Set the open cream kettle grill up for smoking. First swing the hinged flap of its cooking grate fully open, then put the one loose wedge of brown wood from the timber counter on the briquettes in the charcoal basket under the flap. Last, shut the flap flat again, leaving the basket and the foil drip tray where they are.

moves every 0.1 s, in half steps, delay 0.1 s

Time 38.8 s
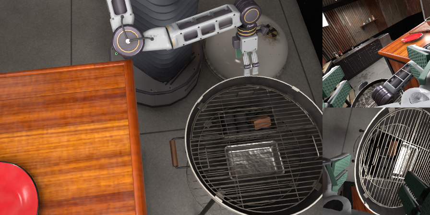C566 R578763410517593468509466406100e470718408 L564656464467507406407516534112e584738569

hold
hold
R500496500
hold
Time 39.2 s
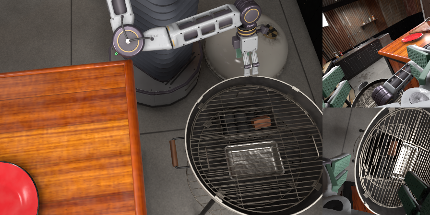C566 R578762409517593468509466406100e470718408 L564656464467507406407516534112e584738569

hold
hold
hold
hold
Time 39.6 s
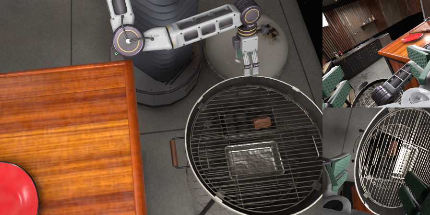C566 R579762409517593468509466406100e470718408 L564656464467507406407516534112e584738569

hold
hold
hold
hold
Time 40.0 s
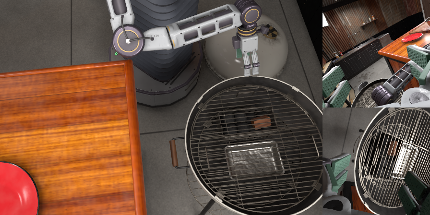C566 R579762409517593468509466406100e470718408 L564656464467507406407516534112e584738569

hold
hold
hold
hold
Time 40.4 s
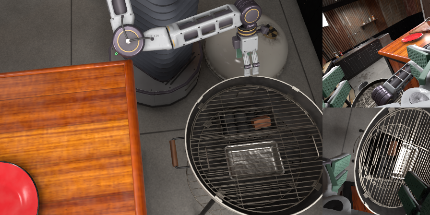C566 R579762409517593468509466406100e470718408 L564656464467507406407516534112e584738569

hold
hold
hold
hold
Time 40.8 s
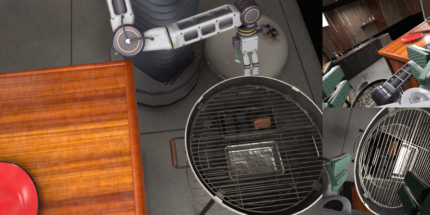C566 R579762409517593468509466406100e470718408 L564656464467507406407516534112e584738569

done
